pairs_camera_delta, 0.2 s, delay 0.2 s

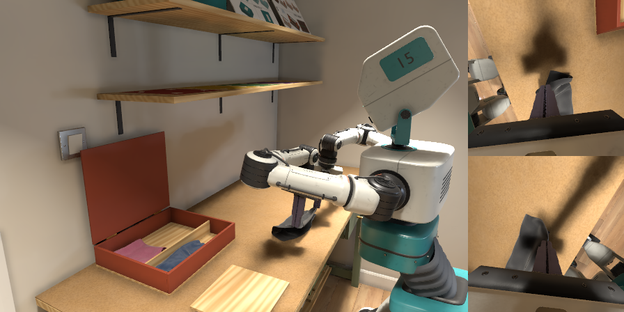R 334 194 1354, -14 95 28, 96 20 -20, 2. L 222 238 1199, -7 94 34, -82 -25 51, 2. Base. Camera 596, -1 -97 -25

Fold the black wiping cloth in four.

R: position x=+7 y=+11 z=-2 rotation rx=-0.8 ry=+5.0 rz=-1.9 grip=+2 | L: position x=+21 y=+13 z=-17 rotation rx=-3.9 ry=-1.9 rz=-3.8 grip=+1 | base forward=+0 left=+0 turn_left=+0.0
